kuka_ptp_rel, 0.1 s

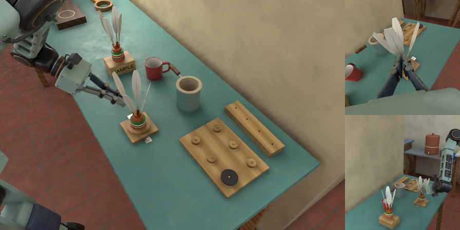R joints -44 65 50 113 -105 95 -26, 304 418 133, 83 -5 -56, -4 -100 3, 3. Torso joints 427. Base. Camera 504 -118 693, -5 65 -75, 100 7 0

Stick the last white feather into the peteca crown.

PTP_REL {A1 -0.06, A2 0.10, A3 -0.02, A4 -0.34, A5 0.23, A6 0.07, A7 -0.21}
GRIP(0.0)
